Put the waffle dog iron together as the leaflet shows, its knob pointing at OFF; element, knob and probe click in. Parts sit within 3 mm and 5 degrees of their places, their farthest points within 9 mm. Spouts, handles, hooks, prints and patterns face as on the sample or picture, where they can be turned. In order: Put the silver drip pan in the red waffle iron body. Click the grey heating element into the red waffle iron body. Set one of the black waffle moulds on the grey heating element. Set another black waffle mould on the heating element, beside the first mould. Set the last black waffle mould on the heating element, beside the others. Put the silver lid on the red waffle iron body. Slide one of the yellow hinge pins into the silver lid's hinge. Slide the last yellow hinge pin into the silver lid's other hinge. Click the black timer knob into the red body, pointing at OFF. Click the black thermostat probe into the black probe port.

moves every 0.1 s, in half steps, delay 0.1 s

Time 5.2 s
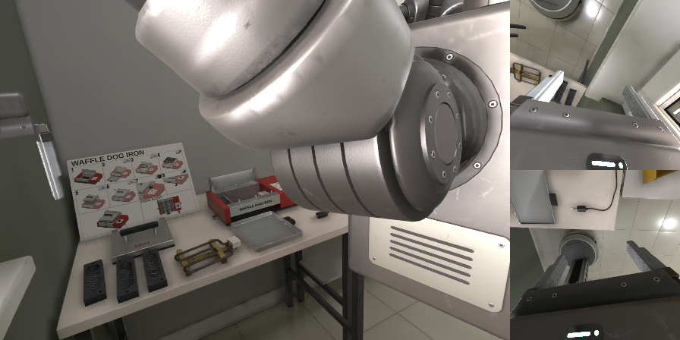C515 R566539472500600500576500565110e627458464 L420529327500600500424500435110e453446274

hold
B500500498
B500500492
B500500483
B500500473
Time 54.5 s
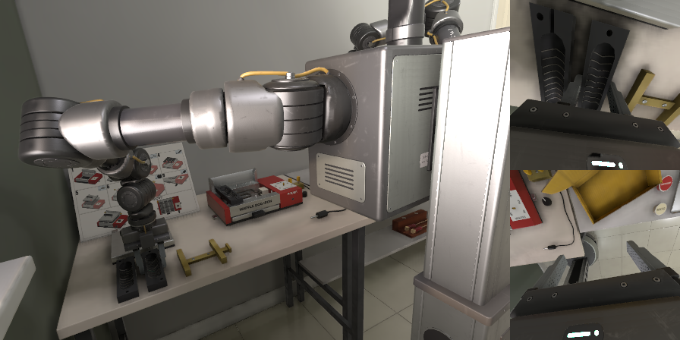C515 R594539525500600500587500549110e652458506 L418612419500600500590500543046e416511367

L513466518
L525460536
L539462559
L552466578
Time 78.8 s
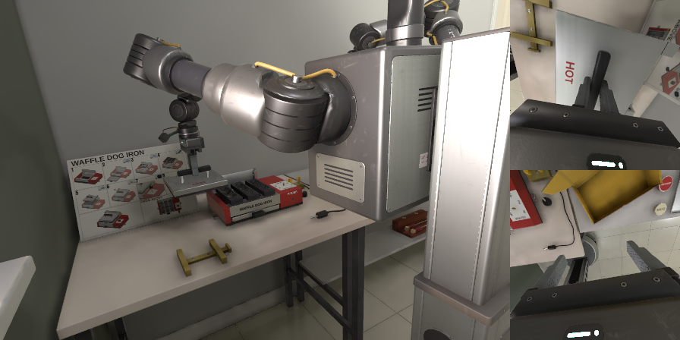C515 R594539525500600500587500549110e652458506 L442567485500600500456500590018e441481425

L595502555e554506557
L595502555e560506559
L593500554e565504556
L591500551
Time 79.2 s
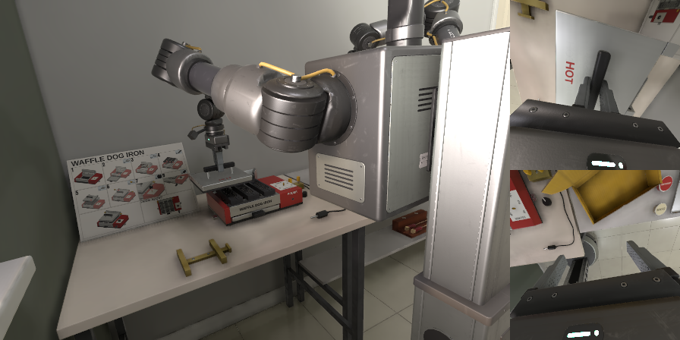C515 R594539525500600500587500549110e652458506 L462568497500600499456501590018e453483438

L583504545
L556508531
L525510514
L506508502
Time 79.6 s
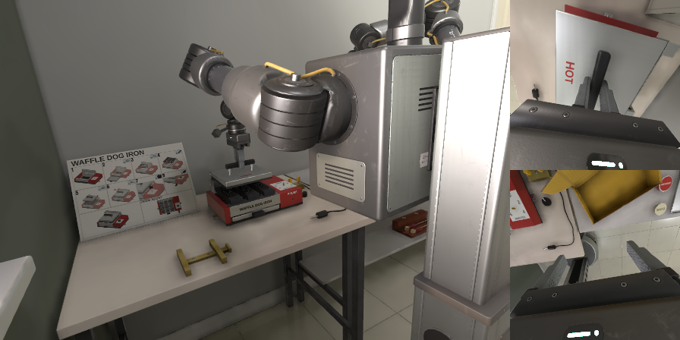C515 R594539525500600500587500549110e652458506 L479570506500600500457501590018e465485448

L498502499
hold
hold
L502494499
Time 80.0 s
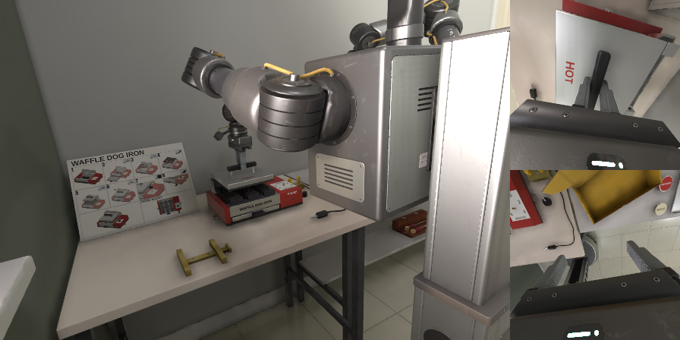C515 R594539525500600500587500549110e652458506 L479573507501600500456500590018e466487448

hold
hold
hold
L501496498
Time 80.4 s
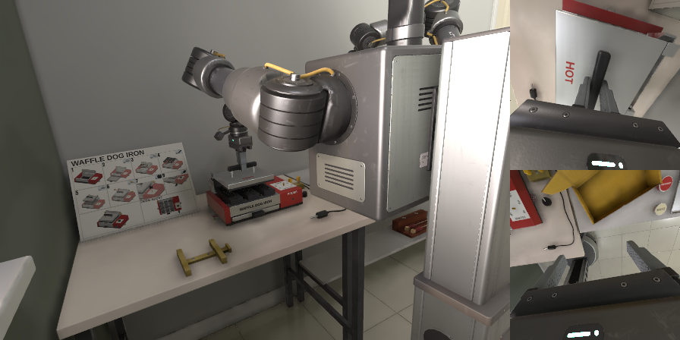C515 R594539525500600500587500549110e652458506 L480573507500600500456500590018e466487448

L503500497
L503504497500498500500
L501504496
L501506498
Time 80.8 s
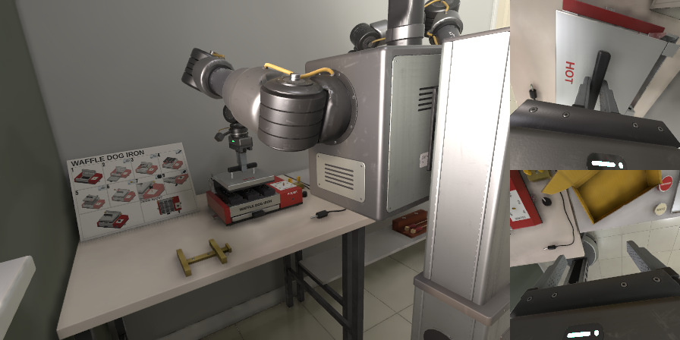C515 R594539525500600500587500549110e652458506 L480574506501600500456501590018e466488448

L501506498
L501506498
L500504500
L500504500
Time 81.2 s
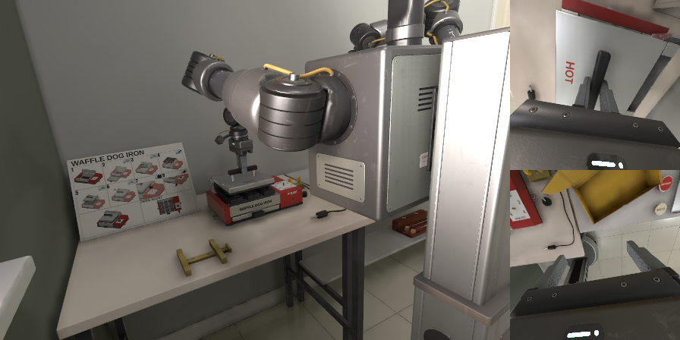C515 R594539525500600500587500549110e652458506 L480576506501600499456501590018e465489449

L501506498
L501506498
L502506499
L502506501
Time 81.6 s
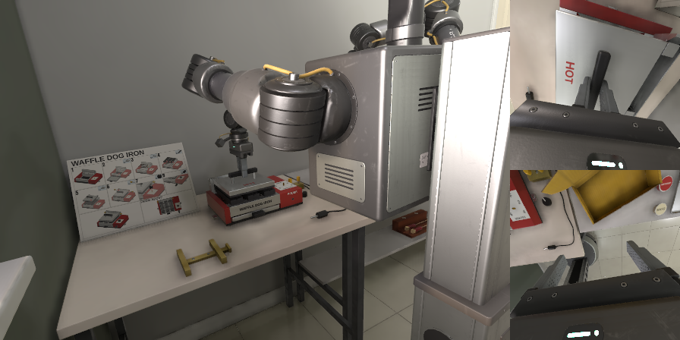C515 R594539525500600500587500549110e652458506 L480579506501600499456501590018e465491449

L501506498
L501502498
hold
L500498500
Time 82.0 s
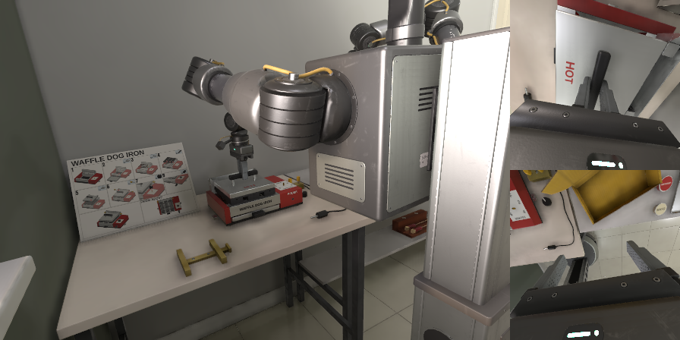C515 R594539525500600500587500549110e652458506 L480581506500600500456500590018e465492449

hold
hold
L500494500500500500500
hold
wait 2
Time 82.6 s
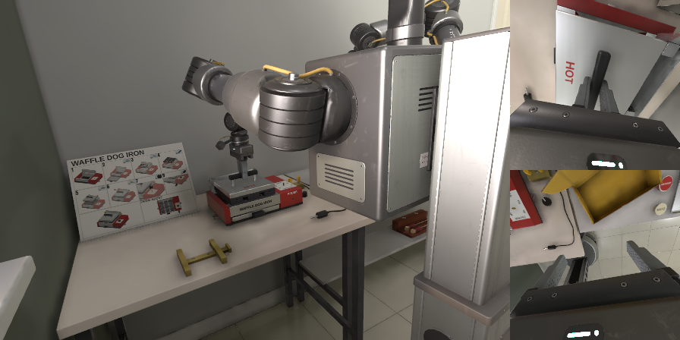C515 R594539525500600500587500549110e652458506 L480581506500600500456500590018e465492449

L501494498
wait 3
L501498498500500500512
hold
hold
L500500500
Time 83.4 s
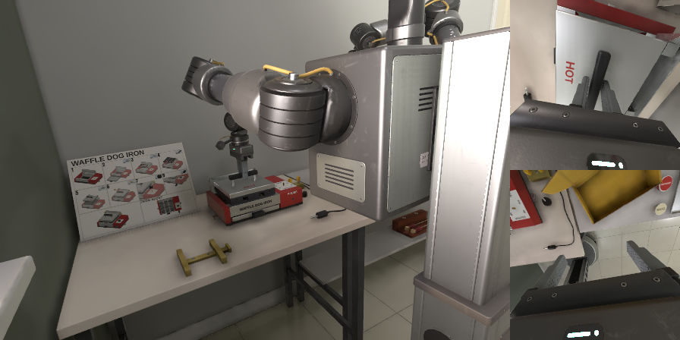C515 R594539525500600500587500549110e652458506 L480581506500600500456500590030e465492449

hold
L500502500
hold
hold
